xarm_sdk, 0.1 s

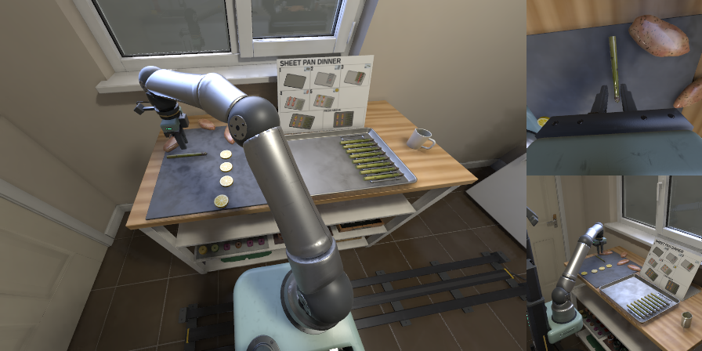R 563 362 80, 0 -1 -100, 100 -1 0, 23. Base. Head -8 51. Camera 8 139 518, 63 -9 -77, -15 -99 0
arm.set_servo_cartesian([563.0, 362.0, 80.0, 179.8, 0.3, 89.4])
arm.set_gripper_position(174)
base.move(0.0, 0.0, 0.0)
head.move(-8.4, 50.7)

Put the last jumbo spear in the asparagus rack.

arm.set_servo_cartesian([565.5, 365.7, 67.0, 179.8, 0.3, 88.9])
